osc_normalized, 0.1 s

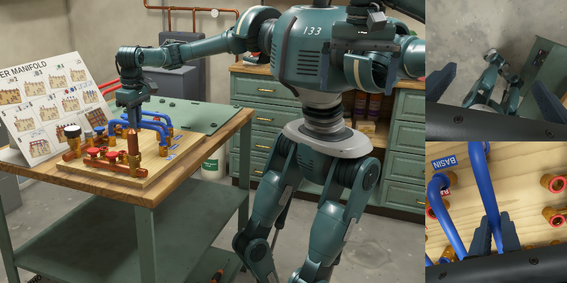R 464 -300 964, 0 -1 -100, 88 48 0, 14. L 270 309 1186, 0 1 -100, 58 -82 0, 110. Base. Camera 968 781 1399, -55 -74 -39, -81 59 0

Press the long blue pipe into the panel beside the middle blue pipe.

[0.000, 0.000, -0.017, 0.000, 0.000, 0.000, 0.87, 0.000, 0.000, 0.000, 0.000, 0.000, 0.000, -1.00, 0.000, 0.000, 0.000]
